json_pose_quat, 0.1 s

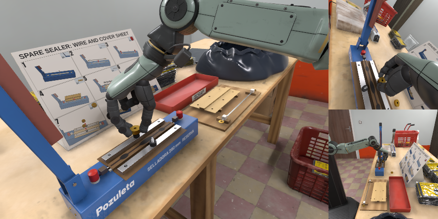R 115 601 98, 1 0 -100, -29 96 0, 15, tips 20 38 149, 31 72 150, 7 73 149, -13 51 68. Base. Camera -239 406 352, 83 28 -48, 27 -96 -9
{"arm": {"position": [0.115, 0.601, 0.098], "rotation": [0.004, -0.145, 0.989, 0.000], "gripper": 0.015, "thumb": [0.020, 0.038, 0.149], "index": [0.031, 0.072, 0.150], "middle": [0.007, 0.073, 0.149], "ring": [-0.013, 0.051, 0.068]}, "base": [0.000, 0.000, 0.000]}

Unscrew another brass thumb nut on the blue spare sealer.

{"arm": {"position": [0.115, 0.602, 0.099], "rotation": [0.000, -0.277, 0.961, 0.000], "gripper": 0.000, "thumb": [0.021, 0.053, 0.144], "index": [0.030, 0.065, 0.147], "middle": [0.008, 0.068, 0.147], "ring": [-0.013, 0.052, 0.068]}}
